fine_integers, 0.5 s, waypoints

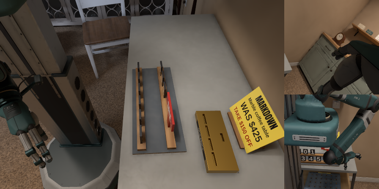R 280 182 218, 36 30 -88, 73 49 47, 96, tips 15 -12 123, 21 106 124, 4 106 125. Base. Camera 479 451 663, -64 -2 -77, 0 100 -4
27998,18162,21774,13435,25476,6705,9600,1501,-1199,12308,2122,10561,12426,403,10631,12533,0,0,0

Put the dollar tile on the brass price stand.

27862,18127,21766,13408,25468,6727,9600,1500,-1198,12309,2123,10560,12426,403,10630,12534,-14160,0,7
